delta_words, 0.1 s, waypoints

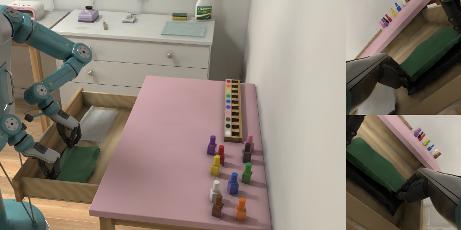R -376 865 1056, 4 100 -1, 99 -4 -12, 0, tips 16 38 125, 21 50 125, 4 46 125. L -354 865 1247, 4 100 -1, -99 4 12, 0, tips 13 -39 124, 21 -46 124, 4 -49 126. Base. Camera 1560, 1 51 86, 100 -3 0

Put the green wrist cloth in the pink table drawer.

R left 4 down 3 away 1 tipaway 0t505541477i497473485m502488492 L left 4 down 4 away 1 tipleft 1 open 1t507459477i496525486m502514491 B500499500
